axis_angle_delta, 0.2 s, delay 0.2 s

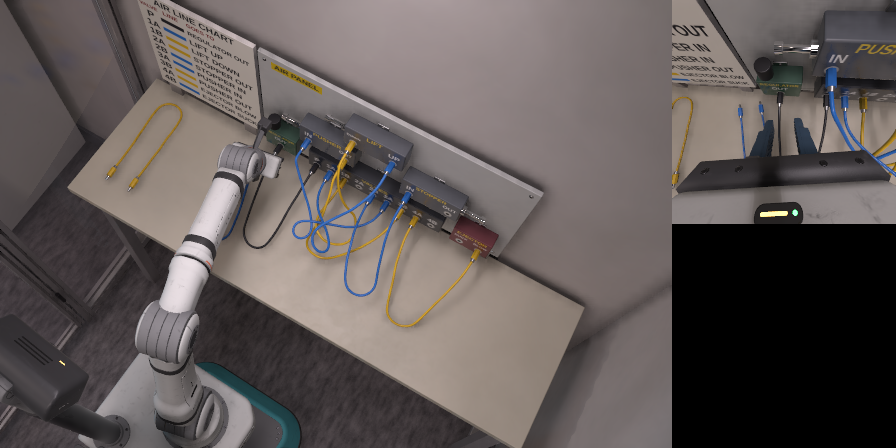R 622 143 1063, 54 10 -83, 19 -98 0, 28. Base. Camera 12 -357 2536, 35 17 -92, 53 -85 4

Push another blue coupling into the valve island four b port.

position: 2.8 9.2 -6.8; rotation: 0.13 -0.09 0.99 2.8
base: 0.0 0.0 0.0
